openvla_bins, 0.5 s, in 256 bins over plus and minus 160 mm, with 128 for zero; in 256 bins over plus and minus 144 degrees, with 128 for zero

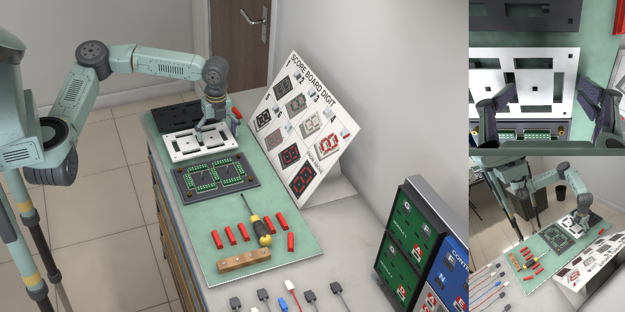R -55 -68 1675, 0 74 68, 94 -23 25, 106. Base. Camera 1115, 0 -74 -67

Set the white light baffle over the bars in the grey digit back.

128 129 129 128 127 128 201 128 128 128
